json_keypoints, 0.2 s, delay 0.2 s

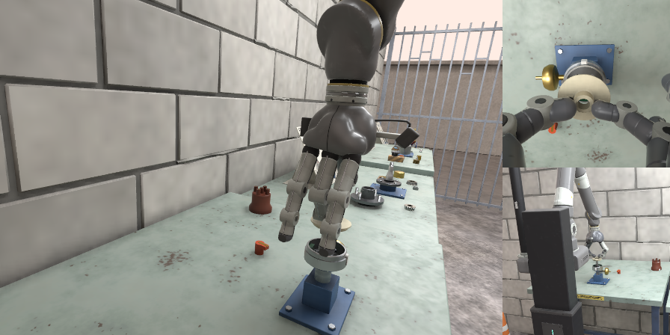R 397 -52 169, 0 0 -100, 9 100 0, 15, tips 0 -23 159, 30 95 176, 0 16 160, -30 95 177. Base. Camera 297 406 345, 47 -85 -23, -87 -49 6
{"arm": {"points": [396.6, -52.7, 289.2, 395.3, -70.0, 169.1, 398.4, -34.7, 169.2], "thumb": [0.0, -22.9, 158.9], "index": [30.3, 95.3, 175.9], "middle": [0.0, 15.8, 160.4], "ring": [-30.3, 94.7, 176.6]}, "base": [0.0, 0.0, 0.000]}

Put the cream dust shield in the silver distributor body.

{"arm": {"points": [397.4, -52.3, 285.0, 396.7, -62.4, 164.9, 398.5, -41.6, 165.0], "thumb": [0.0, -14.6, 154.3], "index": [30.3, 94.9, 176.0], "middle": [0.0, 3.4, 153.4], "ring": [-30.3, 94.3, 176.7]}, "base": [0.1, 0.0, 0.000]}
